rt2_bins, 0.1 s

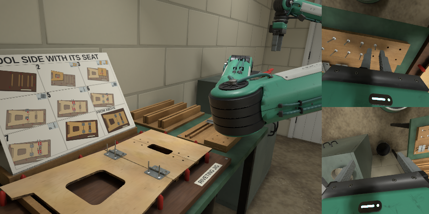R 458 -345 319, 0 0 -100, 0 100 0, 110. L 474 160 56, 0 0 -100, 0 100 0, 20. Base. Camera 219 972 338, 56 -78 -27, -81 -59 4

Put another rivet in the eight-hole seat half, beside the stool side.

0 128 128 128 128 128 128 0 128 127 124 128 128 128 208 128 128 128
